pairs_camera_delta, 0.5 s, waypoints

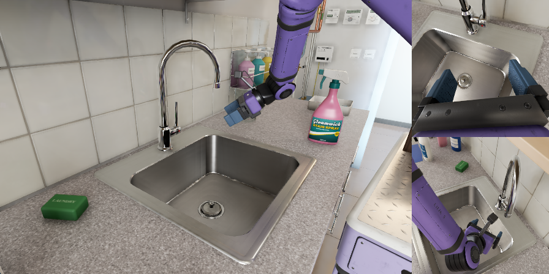R 81 -75 824, -83 49 28, 8 -40 91, 94. Camera 1298, 1 -91 -40

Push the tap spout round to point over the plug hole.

position x=-27 y=-101 z=-7 rotation rx=+0.1 ry=-5.2 rz=-0.8
